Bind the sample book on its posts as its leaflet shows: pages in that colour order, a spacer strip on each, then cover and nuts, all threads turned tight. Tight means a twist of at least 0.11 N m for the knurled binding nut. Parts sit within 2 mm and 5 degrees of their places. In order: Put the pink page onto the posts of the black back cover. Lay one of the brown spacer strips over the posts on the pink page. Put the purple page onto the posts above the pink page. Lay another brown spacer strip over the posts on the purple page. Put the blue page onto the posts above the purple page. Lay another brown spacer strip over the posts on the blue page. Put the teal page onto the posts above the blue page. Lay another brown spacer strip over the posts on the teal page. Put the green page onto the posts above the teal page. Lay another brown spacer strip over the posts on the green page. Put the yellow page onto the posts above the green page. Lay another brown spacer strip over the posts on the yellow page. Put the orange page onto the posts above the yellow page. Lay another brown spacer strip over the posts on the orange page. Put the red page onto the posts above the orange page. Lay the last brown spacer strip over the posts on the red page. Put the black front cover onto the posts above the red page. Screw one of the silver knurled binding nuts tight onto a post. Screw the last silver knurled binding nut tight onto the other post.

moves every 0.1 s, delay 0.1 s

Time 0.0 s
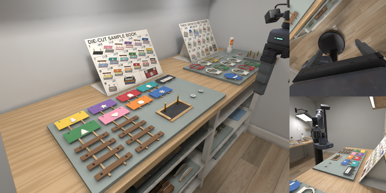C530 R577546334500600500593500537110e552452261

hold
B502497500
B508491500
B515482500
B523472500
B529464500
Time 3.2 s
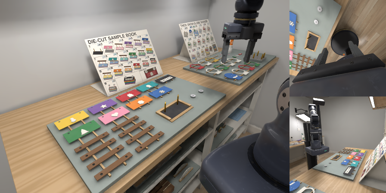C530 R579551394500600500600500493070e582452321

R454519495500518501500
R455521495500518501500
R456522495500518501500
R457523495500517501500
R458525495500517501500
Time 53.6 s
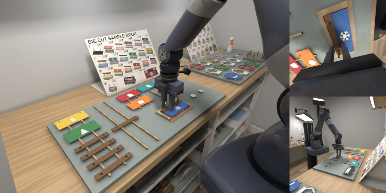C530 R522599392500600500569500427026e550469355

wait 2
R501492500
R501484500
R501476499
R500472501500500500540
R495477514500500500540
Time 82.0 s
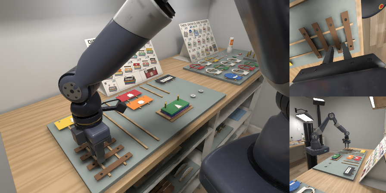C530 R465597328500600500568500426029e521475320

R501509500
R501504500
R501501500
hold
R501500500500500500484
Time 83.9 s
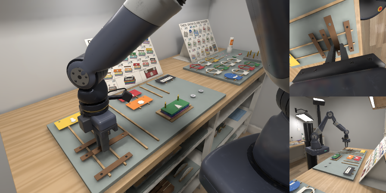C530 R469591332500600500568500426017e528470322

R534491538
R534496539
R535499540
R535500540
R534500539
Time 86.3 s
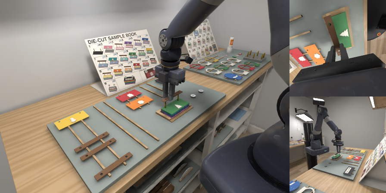C530 R522587393500600500568500427017e555464348

hold
hold
R501502500
R501504500
R501505499
R501506499
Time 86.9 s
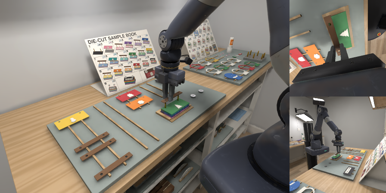C530 R522588393500600500568500427017e554464349

R501508500
R501510500
R501511500
R501511500
R501508500
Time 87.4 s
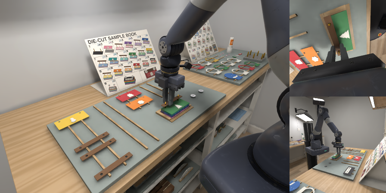C530 R522593392500600500568500427017e552466352

R501504499500500500510
R500501500500500500508
hold
R501500500
hold
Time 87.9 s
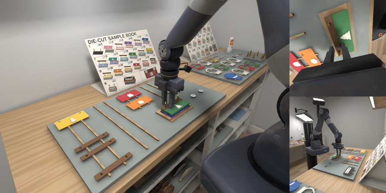C530 R522596393500600500568500427025e551468353

hold
hold
R500494499
R501488499
R501482500
R499479499500500500540
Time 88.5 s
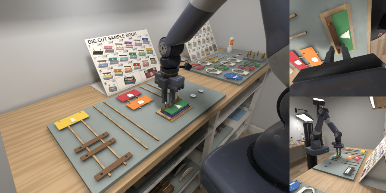C530 R522593392500600500568500427025e552467352

R486481497500500500540
R473488495500500500540
R461494493
R454498491
R451501491
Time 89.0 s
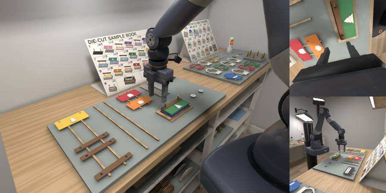C530 R509586390500600500568500427062e550465347

R451503491
R452504491
R452505491
R452505492
R452505492
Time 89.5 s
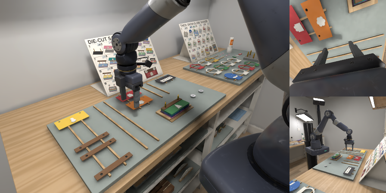C530 R481588386501600500568500427071e535473347

R452505491
R452505491
R453505491
R453505491
R452504491
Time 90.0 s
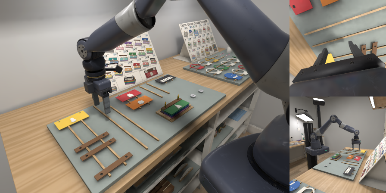C530 R454591382501600500568499427071e519487347

R452504491
R458504492
R463504493500501501500
R472502495
R480501497
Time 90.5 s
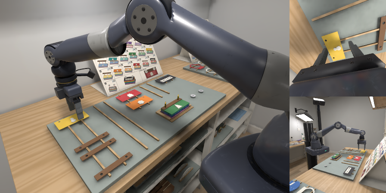C530 R432594378501600500568499426071e505507346

R488500498
R493500498
hold
R500499500
hold
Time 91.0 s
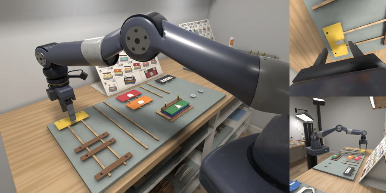C530 R425595377500600500568500426071e502517345

hold
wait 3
R502498499
hold
hold
hold
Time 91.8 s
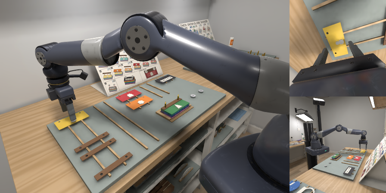C530 R425594377500600500568500426071e502516345

R504504501
R506509503500499500500
R504511503
R502511501
R501508499
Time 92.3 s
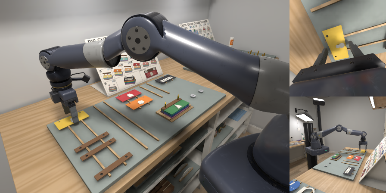C530 R427599378500600500568500427071e502517346

R501503499
hold
R501499500
R501499500500500500483
hold
hold
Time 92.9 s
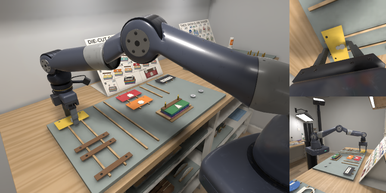C530 R427601378500600500568500427071e502518346

hold
hold
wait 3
R502492499
R504484500
R512476501
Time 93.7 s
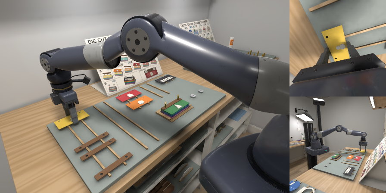C530 R427598378500600500568500427057e502518346

R522474503
R536474506
R548478508
R554485508
R556492508
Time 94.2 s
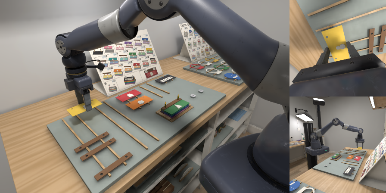C530 R441587381500600500568500427057e512496346

R556497508
R556499508
R557499509
R556499509
R556499509
